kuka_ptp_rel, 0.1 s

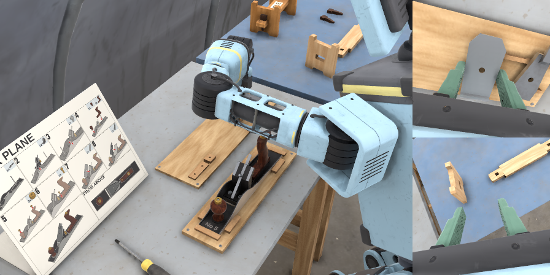R joints 126 81 -71 128 -98 80 41, 480 -359 266, 66 8 -75, 12 -99 0, 52. L joints 120 33 -99 86 -87 83 78, 567 178 47, 0 -1 -100, 42 -91 1, 50. Torso joints 406. Base. Camera -535 991 1025, 65 -42 -63, -54 -84 0

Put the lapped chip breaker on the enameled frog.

R: PTP_REL {A1 0.01, A2 -0.05, A3 0.00, A4 0.00, A5 -0.02, A6 0.04, A7 0.04}
L: PTP_REL {A1 1.16, A2 3.30, A3 0.83, A4 4.29, A5 -0.31, A6 -0.11, A7 -1.92}
L: GRIP(39.7)
